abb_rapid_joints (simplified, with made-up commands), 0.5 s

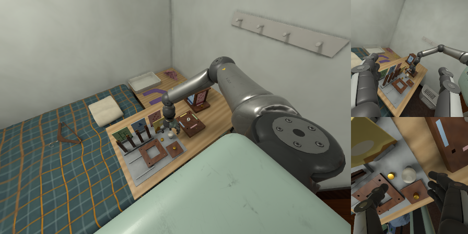R joints 82 39 -123 91 -52 -7 -98, 490 -260 122, -1 0 -100, -49 -87 1, 88, tips 0 -57 146, 23 49 147, 0 49 147, -23 49 147. L joints -9 134 -65 130 77 42 -158, 374 317 579, 51 -85 -9, -78 -51 38, 126, tips 0 76 145, 23 -74 147, 0 -74 147, -23 -74 147. Torso joints 929. Base. Head -35 53. Camera 115 -41 867, 49 -34 -80, -57 -82 0
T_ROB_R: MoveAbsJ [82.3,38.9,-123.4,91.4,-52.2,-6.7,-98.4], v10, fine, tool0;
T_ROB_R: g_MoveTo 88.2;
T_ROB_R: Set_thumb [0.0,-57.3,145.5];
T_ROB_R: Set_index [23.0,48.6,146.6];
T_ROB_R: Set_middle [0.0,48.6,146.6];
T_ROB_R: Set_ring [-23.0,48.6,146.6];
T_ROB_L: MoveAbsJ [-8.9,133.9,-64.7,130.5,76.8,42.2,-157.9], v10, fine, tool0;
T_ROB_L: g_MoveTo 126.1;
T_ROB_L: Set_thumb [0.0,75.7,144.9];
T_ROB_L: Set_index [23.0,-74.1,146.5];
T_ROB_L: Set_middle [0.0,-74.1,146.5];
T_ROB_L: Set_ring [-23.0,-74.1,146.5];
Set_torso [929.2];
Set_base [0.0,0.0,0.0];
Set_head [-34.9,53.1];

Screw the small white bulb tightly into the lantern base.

T_ROB_R: MoveAbsJ [81.9,38.5,-124.0,90.8,-51.2,-6.7,-98.6], v20, fine, tool0;
T_ROB_R: g_MoveTo 66.8;
T_ROB_R: Set_thumb [0.0,-47.5,145.3];
T_ROB_R: Set_index [23.0,41.0,146.3];
T_ROB_R: Set_middle [0.0,41.0,146.3];
T_ROB_R: Set_ring [-23.0,41.0,146.3];
Set_base [0.0,0.1,0.0];
Set_head [-34.8,53.0];
